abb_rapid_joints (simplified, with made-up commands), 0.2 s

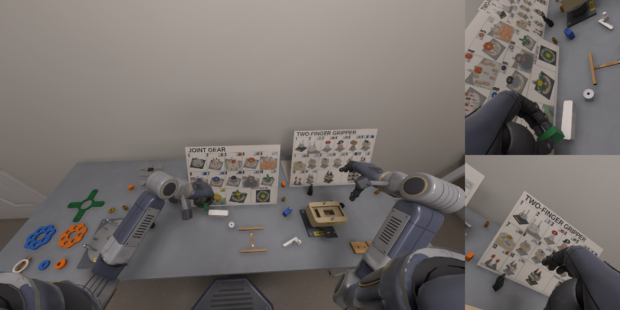R joints 72 25 -25 115 35 -93 -18, 411 -438 252, 17 -3 -99, 97 -17 17, 96, tips 15 -9 124, 21 102 125, 4 102 126, -13 103 122, -27 100 105. L joints 56 29 -77 107 44 -81 -26, 416 96 130, -1 8 -100, -52 85 7, 8, tips 15 -36 124, 23 -60 125, 6 -59 125, -10 -43 56, -22 -42 51. Torso joints 664. Base. Head -3 46. Camera 113 -5 726, 69 -3 -72, -5 -100 0
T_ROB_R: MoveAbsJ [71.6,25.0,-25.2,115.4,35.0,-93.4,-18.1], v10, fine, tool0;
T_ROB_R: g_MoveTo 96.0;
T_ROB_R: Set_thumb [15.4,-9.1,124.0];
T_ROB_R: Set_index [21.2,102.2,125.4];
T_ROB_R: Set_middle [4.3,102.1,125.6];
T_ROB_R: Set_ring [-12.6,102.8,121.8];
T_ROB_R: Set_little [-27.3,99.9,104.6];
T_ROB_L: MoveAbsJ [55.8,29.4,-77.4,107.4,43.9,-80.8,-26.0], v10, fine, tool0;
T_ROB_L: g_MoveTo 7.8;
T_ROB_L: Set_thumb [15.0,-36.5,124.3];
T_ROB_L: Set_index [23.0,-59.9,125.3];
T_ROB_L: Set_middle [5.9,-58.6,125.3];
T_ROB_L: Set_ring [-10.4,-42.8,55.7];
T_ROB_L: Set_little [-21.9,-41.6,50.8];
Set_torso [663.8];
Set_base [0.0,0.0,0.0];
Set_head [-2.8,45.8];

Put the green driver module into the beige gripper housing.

T_ROB_R: MoveAbsJ [71.6,24.9,-25.2,115.3,35.0,-93.4,-18.2], v10, fine, tool0;
T_ROB_R: Set_thumb [15.4,-9.0,124.2];
T_ROB_R: Set_index [21.1,102.8,125.6];
T_ROB_R: Set_middle [4.4,102.0,125.6];
T_ROB_R: Set_ring [-12.5,103.6,121.7];
T_ROB_R: Set_little [-28.0,102.2,103.3];
T_ROB_L: MoveAbsJ [48.8,28.3,-79.2,110.3,39.8,-81.9,-19.7], v300, fine, tool0;
T_ROB_L: g_MoveTo 0.0;
T_ROB_L: Set_thumb [15.7,-47.0,120.7];
T_ROB_L: Set_index [22.6,-55.7,123.8];
T_ROB_L: Set_middle [5.9,-53.8,123.1];
T_ROB_L: Set_ring [-10.1,-42.2,55.8];
T_ROB_L: Set_little [-21.3,-41.1,51.6];
Set_base [-0.2,0.2,0.0];
